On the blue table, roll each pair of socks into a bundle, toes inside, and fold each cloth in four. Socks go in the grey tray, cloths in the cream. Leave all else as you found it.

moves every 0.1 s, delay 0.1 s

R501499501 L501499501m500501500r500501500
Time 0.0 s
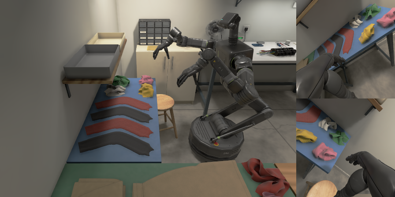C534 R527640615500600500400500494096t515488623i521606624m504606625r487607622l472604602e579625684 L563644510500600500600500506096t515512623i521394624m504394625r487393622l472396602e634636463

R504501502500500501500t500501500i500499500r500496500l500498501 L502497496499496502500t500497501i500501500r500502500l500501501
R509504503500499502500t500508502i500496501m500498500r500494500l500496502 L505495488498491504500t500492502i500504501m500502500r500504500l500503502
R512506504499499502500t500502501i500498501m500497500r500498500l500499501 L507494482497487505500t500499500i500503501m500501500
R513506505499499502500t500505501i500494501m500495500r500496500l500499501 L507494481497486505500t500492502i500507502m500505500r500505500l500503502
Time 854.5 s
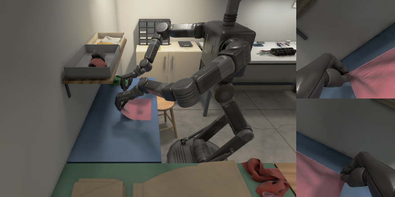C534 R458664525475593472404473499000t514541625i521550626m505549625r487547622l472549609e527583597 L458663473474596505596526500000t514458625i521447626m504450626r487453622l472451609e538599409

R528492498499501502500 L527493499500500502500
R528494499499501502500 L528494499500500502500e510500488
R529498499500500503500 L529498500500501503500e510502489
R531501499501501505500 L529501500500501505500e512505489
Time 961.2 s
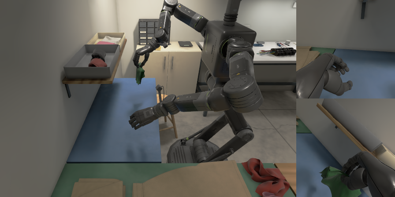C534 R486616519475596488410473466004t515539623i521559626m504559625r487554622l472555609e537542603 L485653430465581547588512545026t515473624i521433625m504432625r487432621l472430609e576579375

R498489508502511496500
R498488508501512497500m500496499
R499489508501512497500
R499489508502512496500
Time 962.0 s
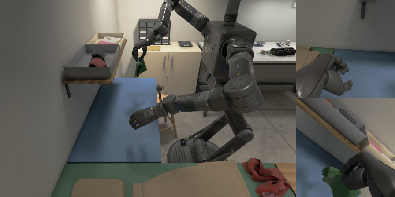C534 R484609525484599499401484496004t514539623i521559626m504558625r487554622l472555609e539532597 L485653430465581547588512545026t515473624i521433625m504432625r487432621l472430609e576580375

hold
hold
hold
R500500502
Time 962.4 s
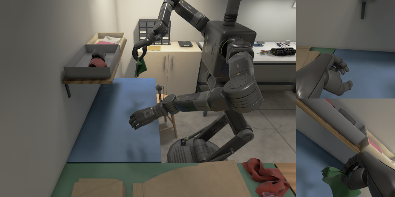C534 R484609525484599499401484496004t514539623i521559626m504558625r487554622l472555609e539532596 L485653430465581547588512545026t515473624i521433625m504432625r487432621l472430609e576580375

hold
hold
hold
hold
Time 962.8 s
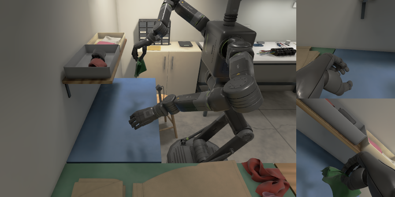C534 R484609526484599499401484496004t514539623i521559626m504558625r487554622l472555609e539533597 L485653430465581547588512545026t515473624i521433625m504432625r487432621l472430609e576580375

hold
hold
hold
hold
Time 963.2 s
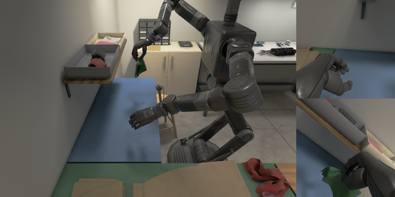C534 R484609526484599499401484496004t514539623i521559626m504558625r487554622l472555609e539533597 L485653430465581547588512545026t515473624i521433625m504432625r487432621l472430609e576580375

hold
R500490512501501500500e508493507
R499482522e515490516
R498478526501500500500e518492520
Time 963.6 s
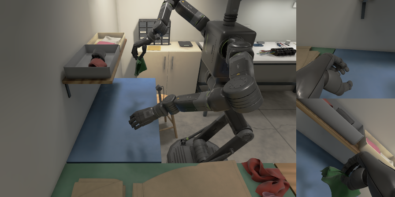C534 R484606529484599500401484496004t514539623i521558626m504558625r487554622l472555609e540531598 L485653430465581547588512545026t515473624i521433625m504432625r487432621l472430609e576580375

R498479526501500500500e518494520
R497479526
R497479525501501500500e515502522
R497479526e513508523
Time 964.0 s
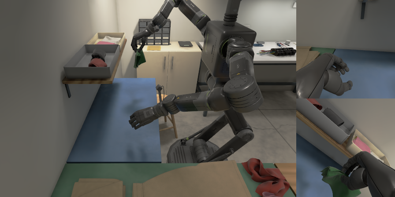C534 R482598539484599501401484496004t514539623i521558626m504558625r487554622l472555609e548529607 L485653430465581547588512545026t515473624i521433625m504432625r487432621l472430609e576580375

R498479526502500500500e514506521
R498479526e516502517
R498479526501501500500
R498479525501501500500
